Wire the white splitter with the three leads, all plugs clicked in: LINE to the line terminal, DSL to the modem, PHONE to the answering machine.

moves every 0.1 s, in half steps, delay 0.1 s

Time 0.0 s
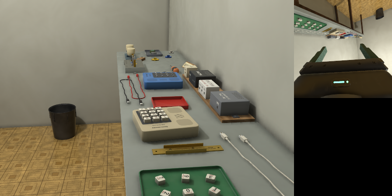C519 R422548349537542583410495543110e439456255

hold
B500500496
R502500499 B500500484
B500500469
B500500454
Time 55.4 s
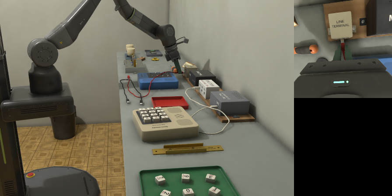C519 R542603648535594505511501401011e451492624

R508498499
hold
hold
hold
R506500501
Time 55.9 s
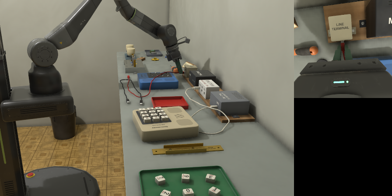C519 R543602648535594505512501401011e451493624

R510500501
R514500502
R518500502
R520500502
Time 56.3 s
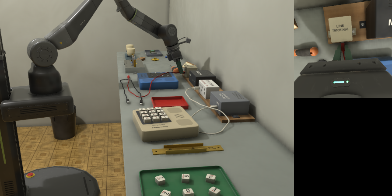C519 R544602649534594504511500401011e452494624

R518500502
hold
hold
R512500501
R506500501
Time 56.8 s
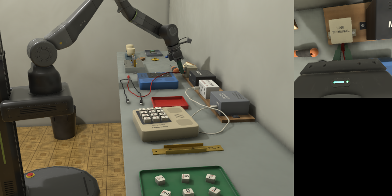C519 R545602649533594504512500401011e453495624

R500500500
R496500500
hold
R496498498
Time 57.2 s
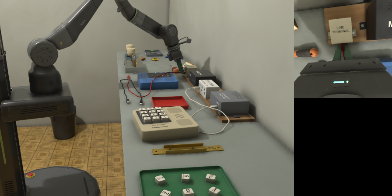C519 R545602649535594505512501401011e452494624

hold
hold
R496498498500500500511
hold
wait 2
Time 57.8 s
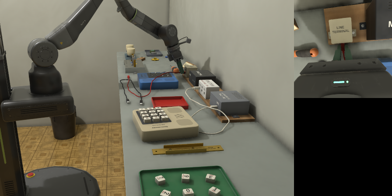C519 R544603648535594505512501401022e452494624

R498498500
hold
R496494500500502500500
R494484499500504500500
R488466497500506500500
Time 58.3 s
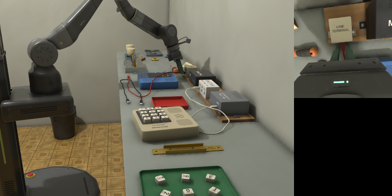C519 R544602649535594504511501401022e452493624

R481444494500510500500
R473430485500518498500
R463428470500526498500
R459440451502532498500
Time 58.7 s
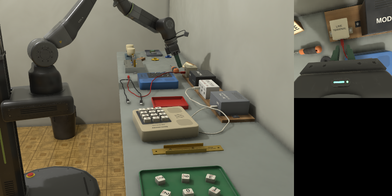C519 R539590646536593501500501400022e443484621

R457460433502534500500
R457480419502536500500
R457490411500538498500
R457494411500538498500
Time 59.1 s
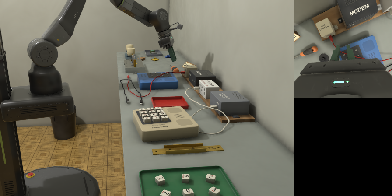C519 R530583631536593493475502403022e436475613

R457496411502538498500
R457496411502536498500
R455496411500536500500
R455496413500538500500
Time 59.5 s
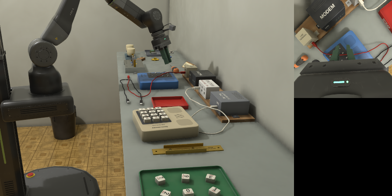C519 R522582612534593484449504414022e431470605

R455496413500538498500
R455494411500536498500
R455494411502536498500
R457496413502538500500
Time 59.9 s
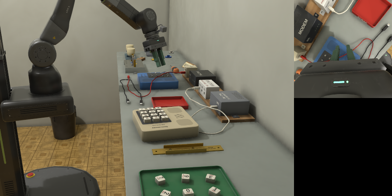C519 R512581593529593476428505431022e426466598

R457496413500538500500
R455496413500536498500
R453494412500536498500
R455498415500538498500
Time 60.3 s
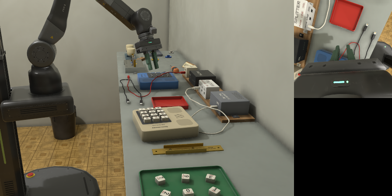C519 R503581574523593471412507454022e422464591

R457502415500538498500
R461518417502538500500
R466538424502536500500
R475554437500532498500
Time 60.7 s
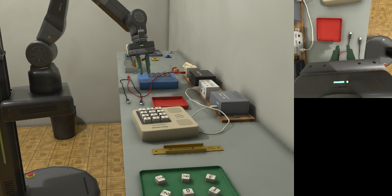C519 R495583556514593467402508481022e424464585

R483562454500526498500
R491556471500518500500
R494540483500512500500
R497520494
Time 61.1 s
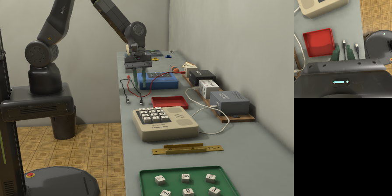C519 R492595547509593465400508498022e433469582

R498506498
hold
hold
R498498502
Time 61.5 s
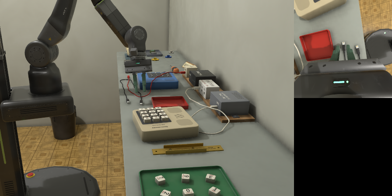C519 R492597546509593465400509499022e434469582

hold
hold
R498498502
R498498504
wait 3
R498506502
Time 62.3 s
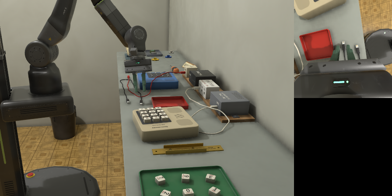C519 R491597547509593465400509499022e434469582

R498516504
R499528508498498500500
R501538510498496500500
R501540508
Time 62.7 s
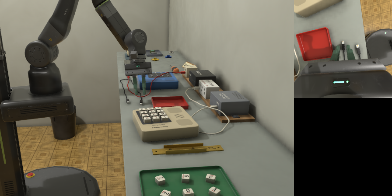C519 R492602548509593464400509498022e436471582

R502536504
R500528500
R498518500
R498508500
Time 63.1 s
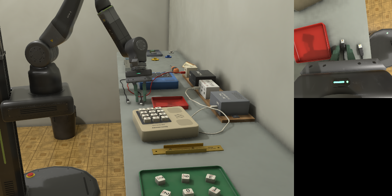C519 R492609548509593464400509497022e444476582

hold
R500500500500500500478
hold
hold
R498500500
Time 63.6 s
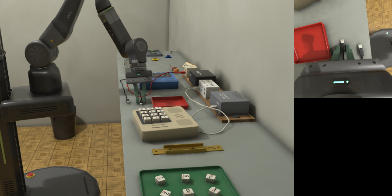C519 R492610549509593464400508497011e444476582

hold
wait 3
R498490500500496500500
R496476500500492500500
R494450499500484500500
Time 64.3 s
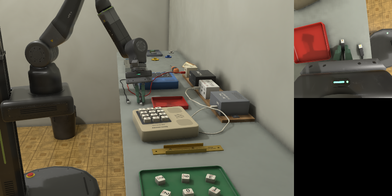C519 R492608548509593464400508495011e442475582

R492430501498476502500
R494414501498470502500
R500410504498466502500
R509418507498462502500
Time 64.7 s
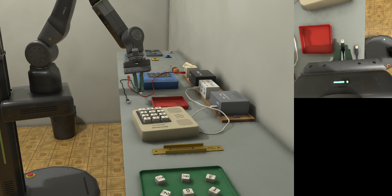C519 R491596549514593465402508480011e431468583

R521432510498462502500
R533448512498462504500
R542460517498462504500
R550470520496464502500
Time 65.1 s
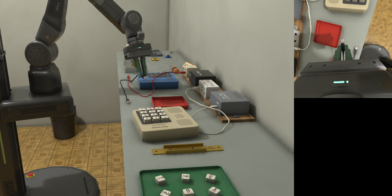C519 R497580551523593470413505450011e419462583

R556478522498464500500
R562488523498462502500
R568494524498462502500
R570498526498462502500
